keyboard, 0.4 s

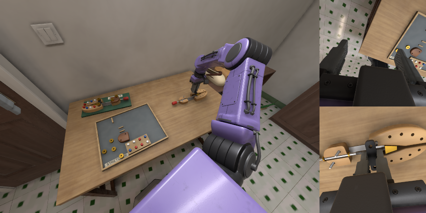R 260 520 620, 0 100 -1, 91 0 42, 17. L -533 282 198, 0 100 0, 78 0 63, 94. Base. Head -39 49. Camera 598, 0 75 66, 100 0 0

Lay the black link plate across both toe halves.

R> d3 f6 w2 x17
